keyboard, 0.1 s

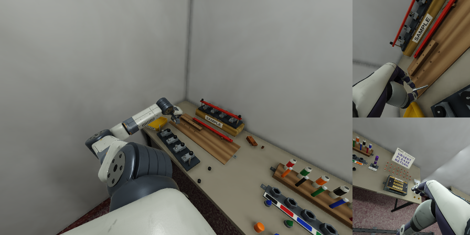R 461 175 -431, 0 100 0, 92 0 40, 96, tips 15 -12 123, 21 106 124, 4 106 125, -13 107 122, -28 104 102. L -9 495 652, -19 92 33, -78 6 -63, 1, tips 15 -35 124, 16 -58 125, 7 -45 63, -10 -42 56, -22 -41 51. Base. Head 67 36. Camera 608, 0 59 81, 100 0 0

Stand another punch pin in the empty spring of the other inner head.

L> a2 r1 s6 i2 e3 j2 x1
